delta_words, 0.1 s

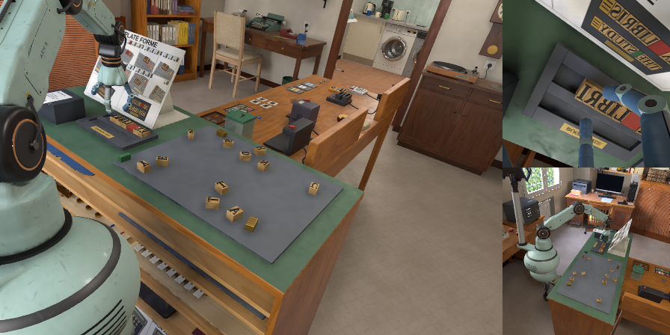R -410 488 1105, -1 100 3, 84 2 -54, 100, tips 0 -111 126, 27 16 147, -28 16 147. Base. Camera 1412, 7 51 85, 99 -14 0

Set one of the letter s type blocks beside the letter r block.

R right 43 up 13 near 26 ccw 8 open 1t500500500i500500500m500500500
